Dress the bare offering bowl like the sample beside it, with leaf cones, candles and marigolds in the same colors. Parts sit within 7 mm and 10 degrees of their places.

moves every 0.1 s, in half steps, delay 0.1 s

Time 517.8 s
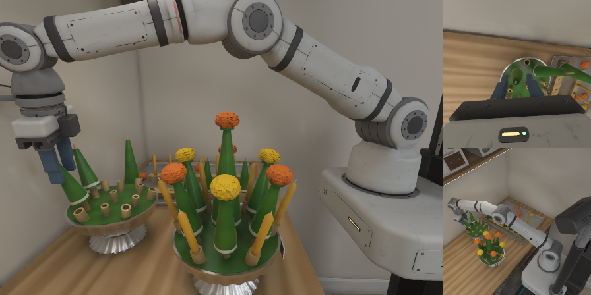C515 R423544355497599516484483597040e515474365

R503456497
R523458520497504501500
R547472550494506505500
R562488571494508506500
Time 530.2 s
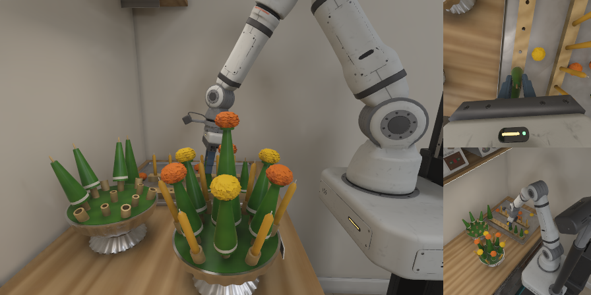C515 R490565419483598496477500597021e554433402

R489422480
R476420461504502501500
R463430445506502502500
R455446430506500500500
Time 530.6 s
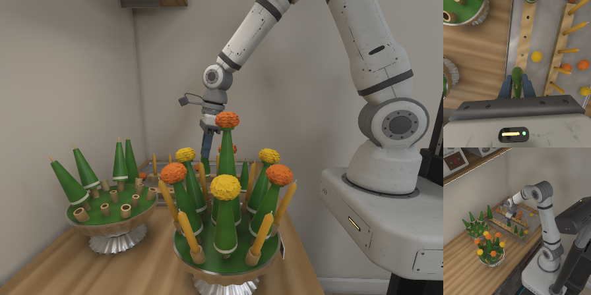C515 R488550414482598498478498597021e563428396

R450458424506500500500
R449468420506502502500
R448474417508502502500
R446476416508502502500
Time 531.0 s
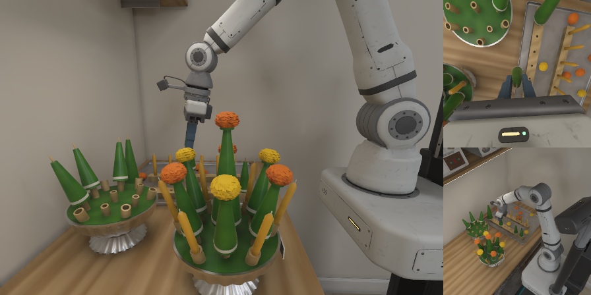C515 R478541398481598503479493597021e563427389

R444478416508500502500
R446480416506500502500
R446480416506502502500
R446480416508502502500
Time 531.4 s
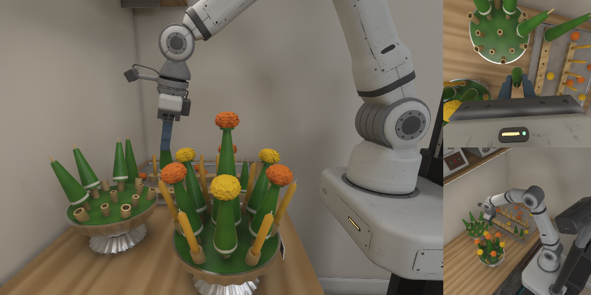C515 R466536380480598509479487597021e557430381

R446480416508500502500
R446480416508500502500
R446480416508502502500
R447490421506502502500
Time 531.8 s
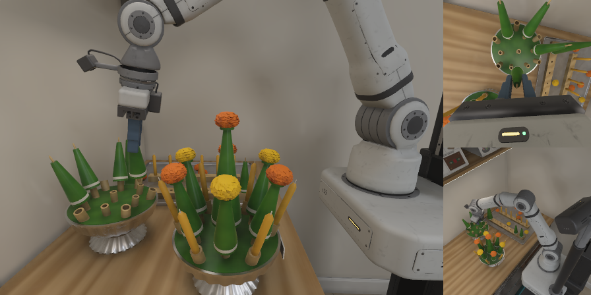C515 R454531362479597515481481596021e549435372

R449506428506500502500
R459522450506500502500
R479534481
R494528500
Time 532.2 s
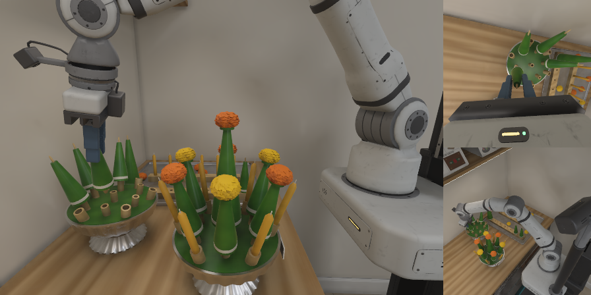C515 R444532347479596520482476595021e540444363

R500512506
hold
hold
hold
